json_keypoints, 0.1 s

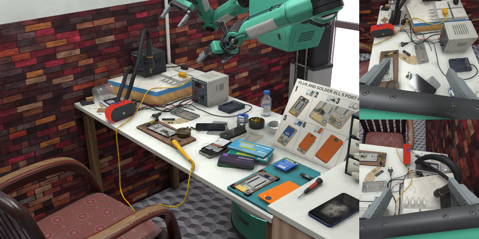R 450 -390 413, 71 5 -70, 34 -90 28, 110. L 486 69 327, 12 -75 -65, -99 -2 -17, 110. Base. Camera 1414 1669 872, -39 -83 -40, -89 45 -4
{"right": {"points": [364.7, -395.6, 496.9, 428.5, -331.4, 394.7, 472.5, -448.0, 431.6]}, "left": {"points": [471.7, 158.4, 405.6, 422.4, 67.4, 316.6, 550.6, 69.8, 338.1]}, "base": [0.0, 0.0, 0.000]}

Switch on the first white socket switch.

{"right": {"points": [368.9, -392.8, 494.9, 431.9, -327.1, 393.3, 477.1, -443.7, 429.0]}, "left": {"points": [471.7, 157.9, 405.5, 422.4, 66.8, 316.7, 550.6, 69.2, 338.2]}, "base": [-0.1, 0.0, 0.000]}
